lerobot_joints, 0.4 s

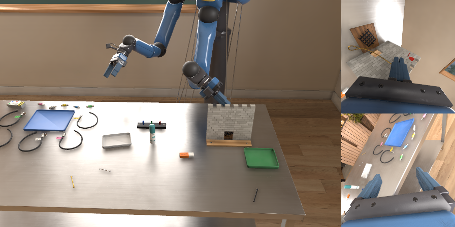R joints -34 32 92 0 -69 -149, 650 173 131, 68 46 -57, 23 -87 -43, 94. L joints 53 32 99 -54 -103 -34, 262 745 162, -50 64 -58, -46 38 80, 2. Torso joints 587. Base. Camera 989 1835 940, -32 -78 -54, -92 39 -1
{"right_j1.pos": -34.2, "right_j2.pos": 31.9, "right_j3.pos": 92.2, "right_j4.pos": 0.1, "right_j5.pos": -69.1, "right_j6.pos": -148.5, "right_grip.pos": 100, "left_j1.pos": 52.7, "left_j2.pos": 31.8, "left_j3.pos": 99.3, "left_j4.pos": -53.9, "left_j5.pos": -103.4, "left_j6.pos": -34.3, "left_grip.pos": 2, "t1.pos": 587.0, "forward.pos": 0.0, "left.pos": 0.0, "turn_left.pos": 0.0}

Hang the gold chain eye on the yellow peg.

{"right_j1.pos": -34.2, "right_j2.pos": 31.9, "right_j3.pos": 92.2, "right_j4.pos": 0.1, "right_j5.pos": -69.1, "right_j6.pos": -148.5, "right_grip.pos": 100, "left_j1.pos": 53.4, "left_j2.pos": 33.1, "left_j3.pos": 96.5, "left_j4.pos": -53.2, "left_j5.pos": -101.9, "left_j6.pos": -33.3, "left_grip.pos": 4, "t1.pos": 587.0, "forward.pos": -0.1, "left.pos": 0.0, "turn_left.pos": 0.0}
